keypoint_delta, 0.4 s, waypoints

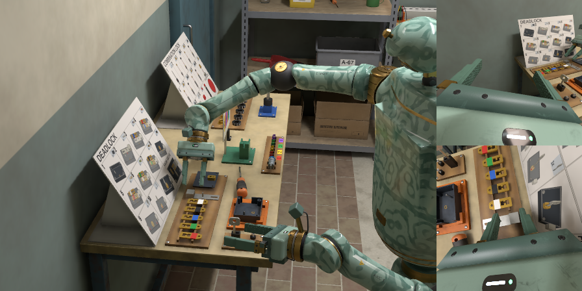R -82 914 1609, -9 77 -63, -99 -1 14, 42. L 45 788 1144, -91 7 41, 41 30 86, 110. Base. Camera 966, 0 44 90, 100 1 0

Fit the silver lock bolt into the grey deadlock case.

R492529500500499498500498498 L500499501500500499500500499 B500500500
